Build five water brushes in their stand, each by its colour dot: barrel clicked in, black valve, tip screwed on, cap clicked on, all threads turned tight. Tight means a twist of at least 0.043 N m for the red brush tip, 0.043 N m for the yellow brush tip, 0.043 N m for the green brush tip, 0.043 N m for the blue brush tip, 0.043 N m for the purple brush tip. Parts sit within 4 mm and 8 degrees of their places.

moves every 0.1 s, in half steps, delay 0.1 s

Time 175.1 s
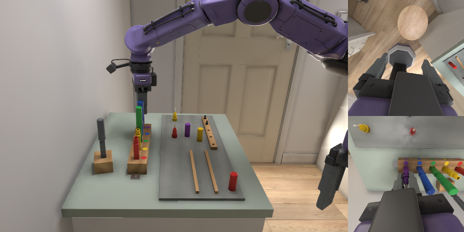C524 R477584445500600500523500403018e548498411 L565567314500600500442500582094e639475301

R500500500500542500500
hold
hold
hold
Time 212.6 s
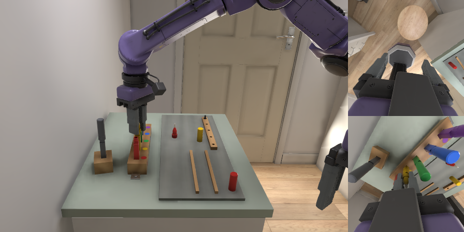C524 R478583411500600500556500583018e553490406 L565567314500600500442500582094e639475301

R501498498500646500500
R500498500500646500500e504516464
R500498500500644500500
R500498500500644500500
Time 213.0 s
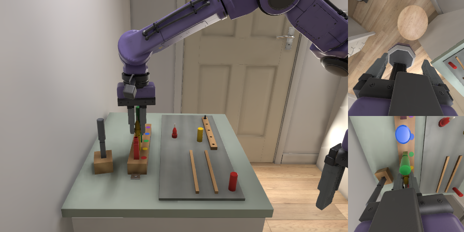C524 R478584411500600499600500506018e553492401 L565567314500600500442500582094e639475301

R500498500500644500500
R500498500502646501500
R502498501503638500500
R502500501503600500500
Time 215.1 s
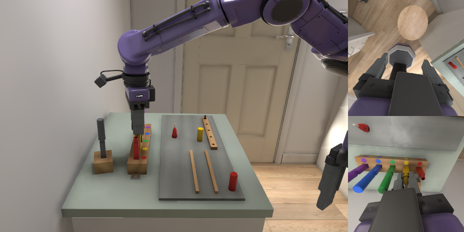C524 R478583411500600500528500404018e554497393 L565567314500600500442500582094e639475301

hold
hold
hold
R500484500
R500456500
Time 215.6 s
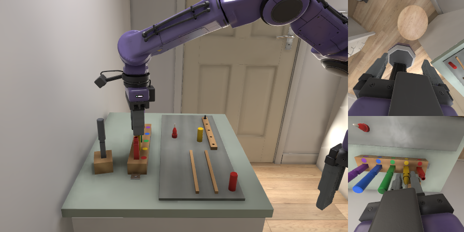C524 R478584411500600500528500404026e554497393 L565567314500600500442500582094e639475301

R508424506500492500500
R527400514500482500500
R555408530500470500500
R587440547500464500500
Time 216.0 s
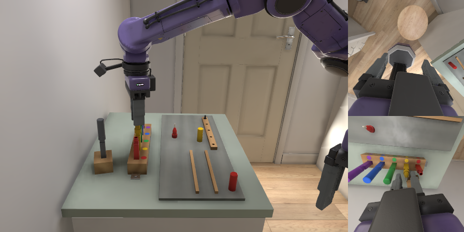C524 R479574412500600500531500405026e557491394 L565568314500600500442500582094e639475301

R607484560501462498500e563434491
R617520567501462498500e556448491
R617546567501462498500e545460495
R615560566501462498500e535468506
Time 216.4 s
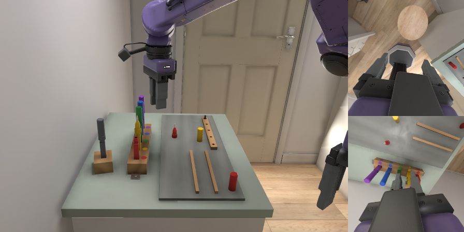C524 R494568420500600500549500413026e567480393 L565567314500600500442500582094e639475301

R613570562501462498500e524474515
R609574561501462498500e512480524
R598574556501462498500e502484531
R585568546500462500500e494488535
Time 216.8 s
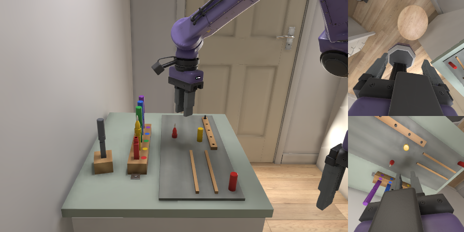C524 R512578430500600500567500425026e572475395 L565567314500600500442500582094e639475301

R562552534500468500500
R536532518
R516512509501490498500
hold
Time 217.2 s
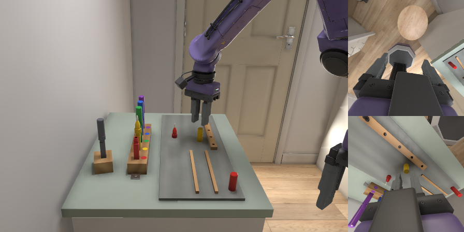C524 R524588436500600500579500439026e571473401 L565567314500600500442500582094e639475301

hold
hold
R500520500
R500540500
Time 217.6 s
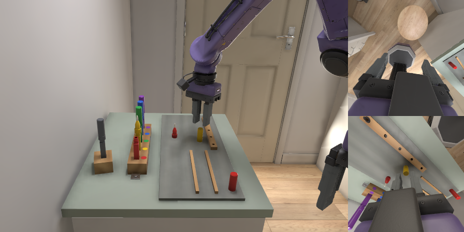C524 R524588437500600500580500440026e571473400 L565567314500600500442500582094e639475301

R500548500
R500542500
R498530499
R500522500
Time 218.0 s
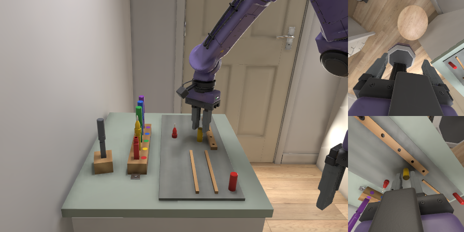C524 R524594437501600500580499440026e567476402 L565567314500600500442500582094e639475301

R500514500
hold
hold
R501500498500500500474
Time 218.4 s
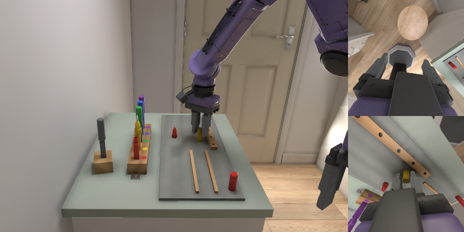C524 R524597437501600500580500440026e565477403 L565567314500600500442500582094e639475301

hold
hold
hold
hold
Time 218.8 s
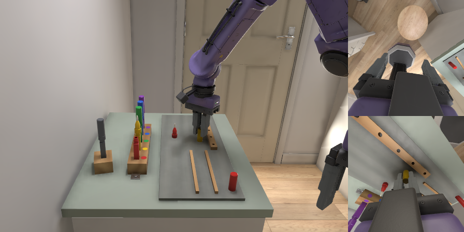C524 R524598437501600500580500440017e565477403 L565567314500600500442500582094e639475301

hold
R492476497499496502500
R483452490499488502500
R459426478500480500500
R438416466500472500500
R419414454500468500500
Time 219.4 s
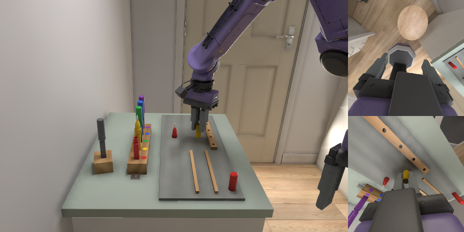C524 R522592435500600500583500444017e568475402 L565567314500600500442500582094e639475301

R410418447500464500500
R405420447500464500500
R404422446500464500500
R402426444500464500500
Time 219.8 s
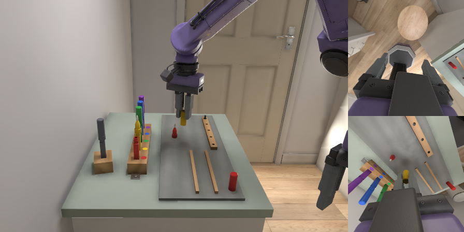C524 R508578428500600500592500461017e570474399 L565567314500600500442500582094e639475301

R400430443500464500500e470524503
R397436441500464500500
R397446441499466502500
R410472447499466502500
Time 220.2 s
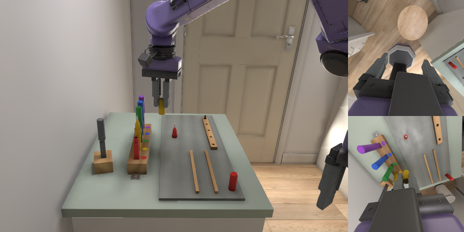C524 R492566419501600500598499480017e566477399 L565567314500600500442500582094e639475301

R428496460499468502500
R456510476499476502500
R477508488499486502500
hold
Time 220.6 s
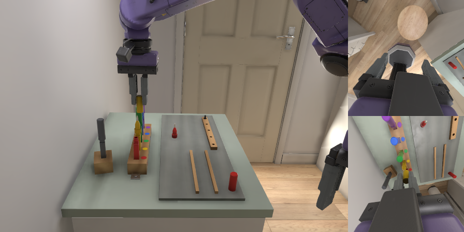C524 R479563411501600500600499498017e559484402 L565567314500600500442500582094e639475301

hold
hold
hold
R500510500
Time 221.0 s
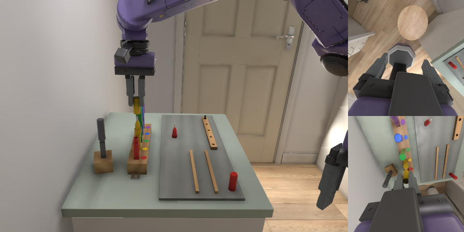C524 R478564411500600500600500500017e558485402 L565567314500600500442500582094e639475301

R501522498
R503538500
R503546500
R502550501
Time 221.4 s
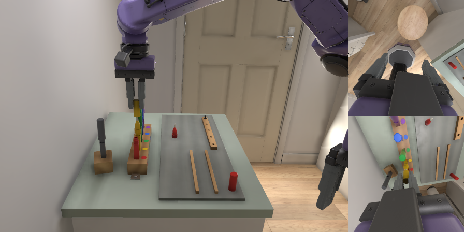C524 R478566411500600500600500500017e558486402 L565567314500600500442500582094e639475301

R500548500
R500548500
R500546500
R500534500
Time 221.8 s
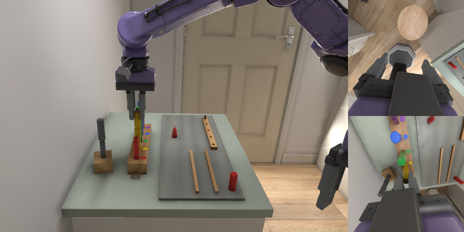C524 R478574411500600500600500500017e556489401 L565567314500600500442500582094e639475301

hold
hold
hold
hold
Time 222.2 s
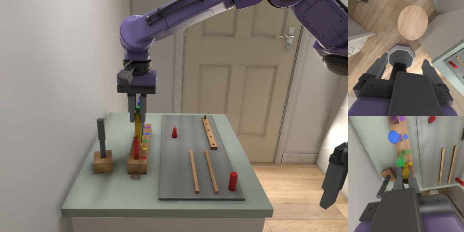C524 R479575411499600500600501500017e555489401 L566567314500600500442500582094e639475301

R499528502500500497500
R499520502
R499504502
R497496500
R497494500
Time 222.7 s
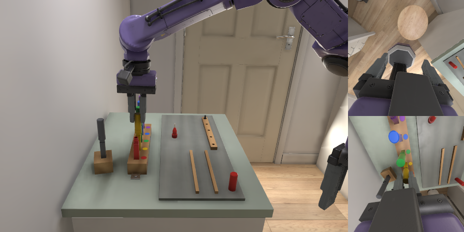C524 R479575411499600500600501501017e555489401 L566567314500600500442500582094e639475301

hold
hold
hold
hold
R500494500500500500510
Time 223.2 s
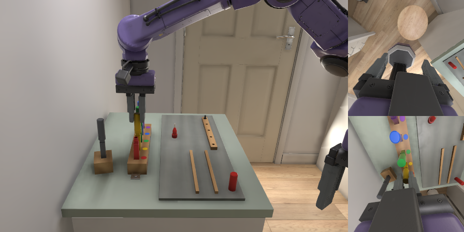C524 R478575411500600500600500501017e556489401 L565567314500600500442500582094e639475301

R500494500499500502509
R503494500
R502472501
R505448506500498500500
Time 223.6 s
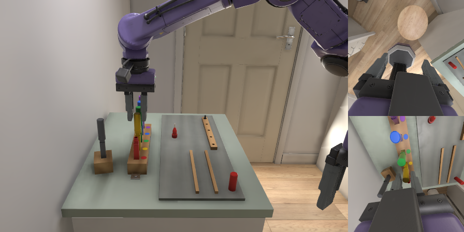C524 R478574411500600500600500500026e556488401 L565567314500600500442500582094e639475301

R525442533500490500500e529460508
R552454565500482500490
R577484592501474498500
R586506606501472498500
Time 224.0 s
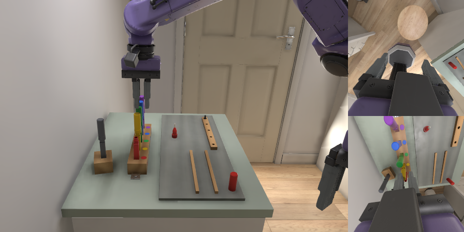C524 R483566417499600500600501506016e560483403 L565568314500600500442500582094e639475301

R588524610501470498500
R588532610501472498500
R588536607500472500500
R589538609500472500500
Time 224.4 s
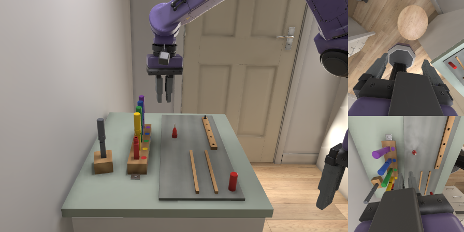C524 R497569434500600500597500522016e566475409 L565567314500600500442500582094e639475301

R588542607500472500500
R588544607501470498500
R586546606501472498500
R586546606501472498500
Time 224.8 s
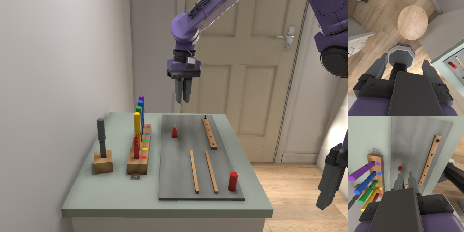C524 R511576452500600500593501538016e570470419 L565567314500600500442500582094e639475301

R585548605501472498500e508500567
R582548601501470498500e501506557
R573546590501470498500e495510545
R561540576502472501500e491512533
